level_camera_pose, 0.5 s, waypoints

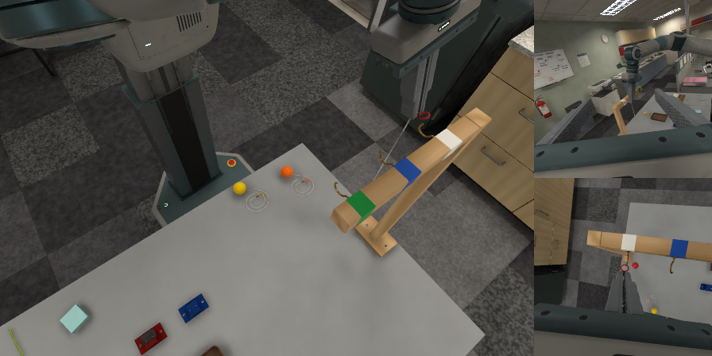R 229 378 346, 27 96 -3, -79 21 -57, 3. L 317 194 690, -23 7 -97, -96 13 24, 128. Camera 1729, 0 87 50, 100 0 0
R557595336527596497421521443003 L579549422477507403404513524128

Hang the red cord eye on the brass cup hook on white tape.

R558599335525597507421525444000
